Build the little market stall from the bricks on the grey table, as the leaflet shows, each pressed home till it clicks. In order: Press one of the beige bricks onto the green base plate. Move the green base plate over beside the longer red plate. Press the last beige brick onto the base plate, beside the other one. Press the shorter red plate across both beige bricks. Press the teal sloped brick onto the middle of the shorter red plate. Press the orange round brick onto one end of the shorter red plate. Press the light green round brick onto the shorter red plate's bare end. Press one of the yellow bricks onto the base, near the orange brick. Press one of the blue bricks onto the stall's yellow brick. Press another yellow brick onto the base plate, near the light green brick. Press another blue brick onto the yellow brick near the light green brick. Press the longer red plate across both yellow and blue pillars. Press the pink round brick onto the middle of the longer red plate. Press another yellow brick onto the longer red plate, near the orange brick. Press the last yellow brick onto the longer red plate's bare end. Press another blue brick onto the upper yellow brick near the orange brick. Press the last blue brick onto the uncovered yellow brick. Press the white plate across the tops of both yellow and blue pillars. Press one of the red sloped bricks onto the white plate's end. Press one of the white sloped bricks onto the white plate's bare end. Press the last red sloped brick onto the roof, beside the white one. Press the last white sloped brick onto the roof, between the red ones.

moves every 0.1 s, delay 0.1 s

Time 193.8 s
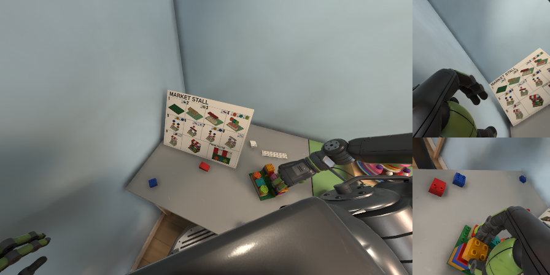C552 R580639298500600500402500479025t515526624i523566626m506567625r490543556l478541551e625531271 L415593246533564569472577442042t515482624i524424626m506425625r490460566l479461559e403525156 E481551

hold
R500502501500500499500
R500505501499500499500
R500504501
R500502501
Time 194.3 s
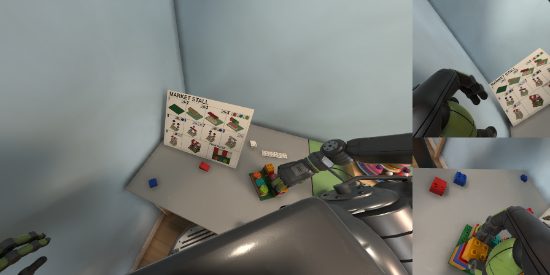C552 R580641298501600499402500479025t515526624i523566626m506567625r490543556l478541551e625532271 L415593246533564569472577442042t515482624i524424626m506425625r490460566l479461559e404525156 E481551

hold
hold
hold
R500499501499500499500
R500500501t503538484m500483493
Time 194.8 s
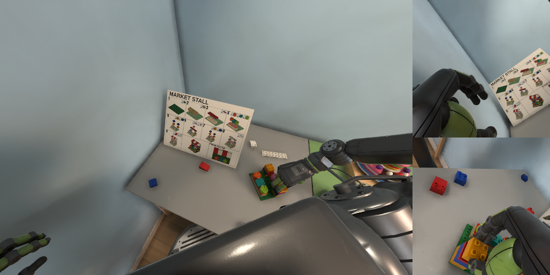C552 R580641298501600498402501479025t515526624i523566626m506567625r490543556l478541551e625532272 L415593246533564569472577442042t515482624i524424626m506425625r490460566l479461559e403525156 E481551

R499502501
R499504500
R500506500
R500508500
